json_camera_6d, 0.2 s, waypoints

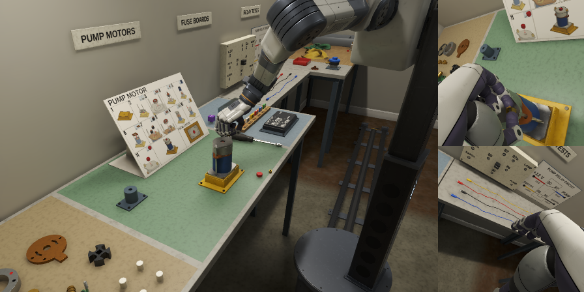R 711 -652 1441, -1 88 48, -73 -33 60, 96, tips 15 -12 123, 21 106 124, 4 106 125, -13 107 122, -28 104 102. L 32 -29 1021, 0 88 48, 97 -11 22, 0, tips 18 -35 105, 19 -55 108, 6 -43 70, -10 -40 62, -21 -40 56. Camera 608, 0 -88 -48
{"right": {"position": [0.711, -0.652, 1.441], "rotation": [-0.688, 0.344, -0.639, -0.726, -0.332, 0.603], "gripper": 0.096, "thumb": [0.015, -0.012, 0.123], "index": [0.021, 0.106, 0.124], "middle": [0.004, 0.106, 0.125], "ring": [-0.013, 0.107, 0.122], "little": [-0.028, 0.104, 0.102]}, "left": {"position": [0.032, -0.029, 1.021], "rotation": [-0.249, -0.461, 0.852, 0.968, -0.114, 0.221], "gripper": 0.000, "thumb": [0.018, -0.035, 0.105], "index": [0.019, -0.055, 0.108], "middle": [0.006, -0.043, 0.070], "ring": [-0.010, -0.040, 0.062], "little": [-0.021, -0.040, 0.056]}}

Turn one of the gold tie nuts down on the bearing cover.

{"right": {"position": [0.710, -0.652, 1.442], "rotation": [-0.685, 0.345, -0.641, -0.728, -0.331, 0.600], "gripper": 0.096, "thumb": [0.015, -0.012, 0.123], "index": [0.021, 0.106, 0.124], "middle": [0.004, 0.106, 0.125], "ring": [-0.013, 0.107, 0.122], "little": [-0.028, 0.104, 0.102]}, "left": {"position": [0.030, -0.029, 1.022], "rotation": [0.155, -0.470, 0.869, 0.988, 0.080, -0.133], "gripper": 0.000, "thumb": [0.019, -0.049, 0.098], "index": [0.022, -0.040, 0.099], "middle": [0.006, -0.043, 0.066], "ring": [-0.010, -0.041, 0.058], "little": [-0.020, -0.041, 0.055]}}
